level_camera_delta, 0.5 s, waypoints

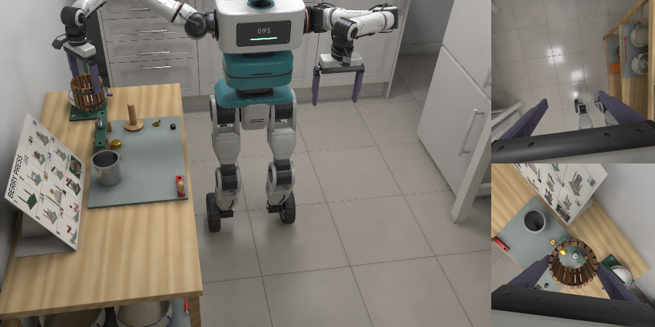R -554 1057 1632, 0 100 -1, -75 0 66, 111. L 314 1020 1498, 0 100 0, -99 0 -16, 128. Base. Camera 1354, 1 66 75, 100 -1 0

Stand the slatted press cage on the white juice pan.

R428472579501500501485 L500500500500500500500 B500500500
